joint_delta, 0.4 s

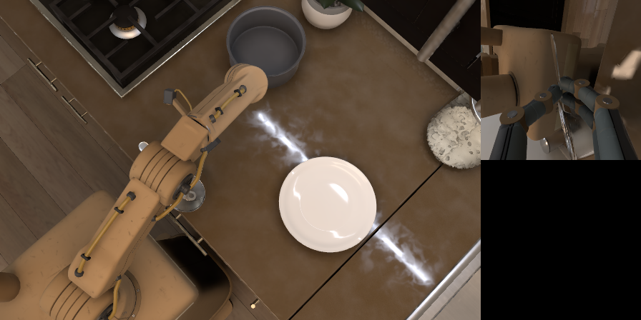R joints -11 63 51 -47 155 -61, 299 117 124, -78 15 -61, 63 19 -76, 0, tips 0 -6 121, 10 5 123, -10 6 123. Torso joints 518. Camera 238 -154 985, 19 20 -96, 73 -69 0

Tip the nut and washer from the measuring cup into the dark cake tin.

R615510460753407681500t500519489i500484491m500482490
